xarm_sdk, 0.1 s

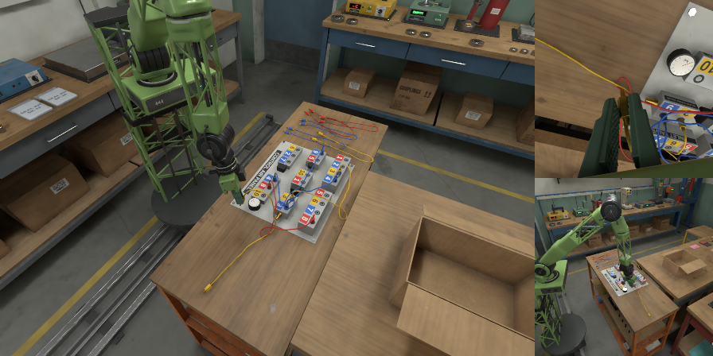R 748 -91 149, 25 8 -97, -76 63 -14, 13. Base. Camera 1244 -409 883, -51 45 -73, 66 75 0
arm.set_servo_cartesian([748.2, -90.9, 149.0, -171.5, 12.3, -127.8])
arm.set_gripper_position(103)
base.move(0.0, 0.0, 0.0)

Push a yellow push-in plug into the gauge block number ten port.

arm.set_servo_cartesian([729.4, -37.2, 141.0, -174.7, 22.1, -134.7])
arm.set_gripper_position(2)
base.move(0.0, 0.1, 0.0)
